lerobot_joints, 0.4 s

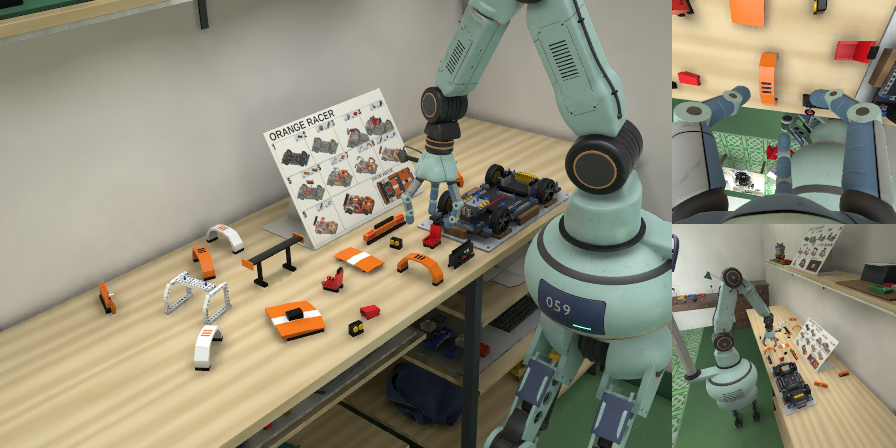R joints 79 14 137 33 28 98, 72 -330 134, 12 -3 -99, -89 43 -12, 74, tips 0 -50 147, 36 21 147, -37 21 147. Torso joints 261. Base. Camera 1341 630 928, -63 -63 -45, -68 73 -5
{"j1.pos": 79.0, "j2.pos": 14.1, "j3.pos": 137.1, "j4.pos": 33.0, "j5.pos": 27.7, "j6.pos": 97.8, "grip.pos": 52, "thumb_x.pos": 0.0, "thumb_y.pos": -50.3, "thumb_z.pos": 146.8, "index_x.pos": 36.1, "index_y.pos": 20.9, "index_z.pos": 146.8, "middle_x.pos": -37.1, "middle_y.pos": 21.3, "middle_z.pos": 146.9, "t1.pos": 260.7, "forward.pos": 0.0, "left.pos": 0.0, "turn_left.pos": 0.0}

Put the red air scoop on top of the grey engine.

{"j1.pos": 61.2, "j2.pos": 18.9, "j3.pos": 130.5, "j4.pos": 25.5, "j5.pos": 25.7, "j6.pos": 115.5, "grip.pos": 33, "thumb_x.pos": 0.0, "thumb_y.pos": -32.0, "thumb_z.pos": 146.9, "index_x.pos": 25.6, "index_y.pos": 14.9, "index_z.pos": 146.8, "middle_x.pos": -26.6, "middle_y.pos": 15.3, "middle_z.pos": 146.9, "t1.pos": 260.7, "forward.pos": -0.1, "left.pos": 0.0, "turn_left.pos": 0.0}
